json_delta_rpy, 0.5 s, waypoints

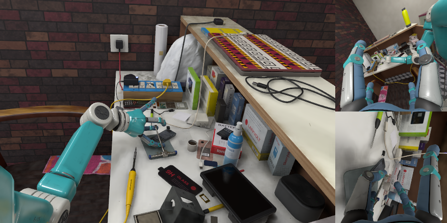R 573 -548 54, 36 -86 -37, -51 -51 69, 26, tips 0 -21 124, 90 0 114, 0 18 123, -63 0 125. L 338 64 346, 8 -99 -7, -95 -10 31, 126, tips 0 73 123, 73 0 123, 0 -73 123, -73 0 123. Camera -131 -443 528, 85 -16 -51, -14 -99 7

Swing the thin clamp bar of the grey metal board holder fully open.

{"right": {"position": {"x": -11.1, "y": -4.0, "z": -21.0}, "rotation": {"roll": 2.8, "pitch": -5.4, "yaw": -1.2}, "grip": 0.06, "thumb": {"thumb_x": 0.0, "thumb_y": 8.0, "thumb_z": -3.6}, "index": {"index_x": 4.5, "index_y": 0.0, "index_z": -3.9}, "middle": {"middle_x": 0.0, "middle_y": 0.7, "middle_z": 0.4}, "ring": {"ring_x": -55.9, "ring_y": 0.0, "ring_z": -53.1}}, "left": {"position": {"x": 1.3, "y": -2.7, "z": -0.4}, "rotation": {"roll": 0.2, "pitch": 0.0, "yaw": 0.0}}}
